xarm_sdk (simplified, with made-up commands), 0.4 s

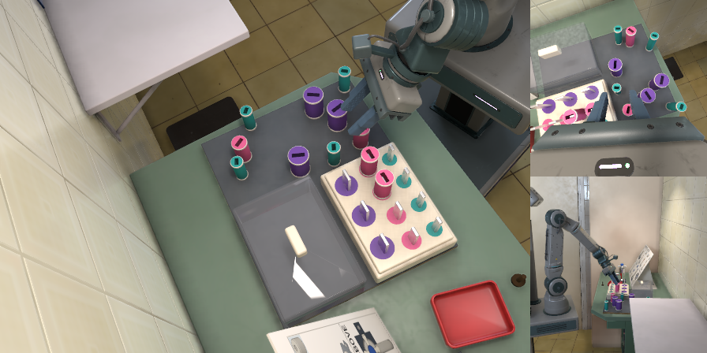R 446 20 150, 46 -31 -83, -56 -83 0, 37. Camera 781 285 874, -20 -37 -91, -70 70 -13
arm.set_servo_cartesian([445.8, 20.3, 149.9, -179.7, -33.8, -34.4])
arm.set_gripper_position(286)

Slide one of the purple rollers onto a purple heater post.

arm.set_servo_cartesian([422.1, -33.1, 120.1, -179.9, -32.2, -51.1])
